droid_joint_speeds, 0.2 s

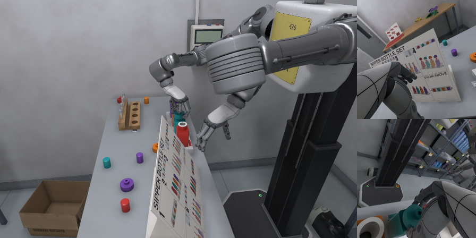R joints 37 45 -42 110 95 -92 -75, 483 -171 151, 0 0 -100, -70 71 0, 48, tips 13 17 134, 26 80 135, 7 81 135, -11 43 71. L joints 83 42 -100 138 -137 98 -42, 403 139 207, 0 0 -100, -94 -34 0, 104, tips 9 10 133, 25 -112 135, 6 -113 135, -11 -113 131. Torso joints 861. Base. Camera 623 790 696, -12 -85 -51, -99 14 1

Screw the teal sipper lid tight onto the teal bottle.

[-0.18, 0.09, 0.12, 0.17, -0.16, 0.31, 0.57, 0.71, 0.004, 0.065, -0.015, -0.004, -0.026, -0.004, 0.000, -0.030, -0.009, 0.000, 0.000, -0.016, 0.00, -0.01, 0.00, 0.00, 0.00, 0.01, 0.01, 0.00, 0.000, 0.000, 0.000, 0.000, 0.000, 0.000, 0.000, 0.000, 0.000, 0.000, 0.000, 0.000, 0.000, 0.000, 0.000, 0.00]
